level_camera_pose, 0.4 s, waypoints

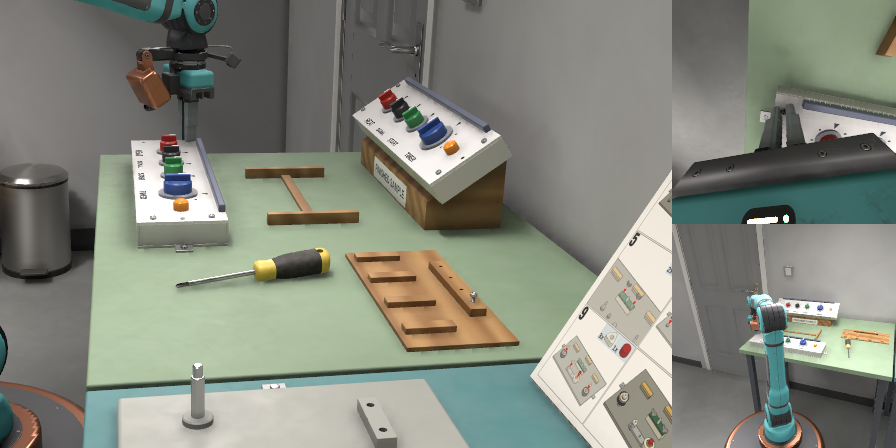R -253 395 1703, 0 100 0, 60 0 -80, 7. Base. Camera 448, 1 31 95, 100 -4 0
R437599676500600500560500420007 B500500500

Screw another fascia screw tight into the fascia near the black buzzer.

R437599676500600500531500405000
